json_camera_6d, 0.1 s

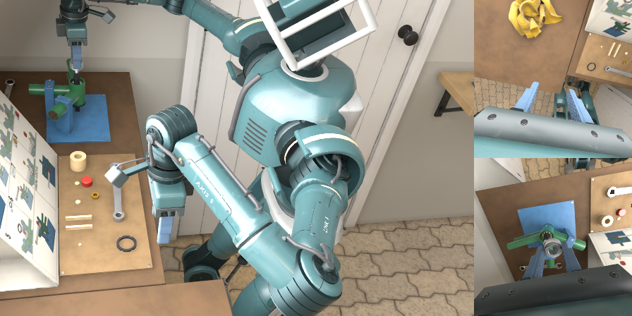R -421 -257 1506, -15 75 64, 30 65 -70, 33. L -132 112 998, -16 75 64, -23 -66 71, 56. Base. Camera 1040, 16 -75 -64
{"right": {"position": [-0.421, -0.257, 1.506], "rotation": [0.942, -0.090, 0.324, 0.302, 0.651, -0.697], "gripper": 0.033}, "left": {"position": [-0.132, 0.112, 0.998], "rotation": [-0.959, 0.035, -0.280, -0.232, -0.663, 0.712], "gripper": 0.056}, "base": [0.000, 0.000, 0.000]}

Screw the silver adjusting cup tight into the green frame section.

{"right": {"position": [-0.425, -0.265, 1.520], "rotation": [0.941, -0.090, 0.325, 0.302, 0.656, -0.692], "gripper": 0.001}, "left": {"position": [-0.132, 0.112, 0.998], "rotation": [-0.959, 0.035, -0.280, -0.232, -0.663, 0.712], "gripper": 0.056}, "base": [0.000, 0.000, 0.000]}
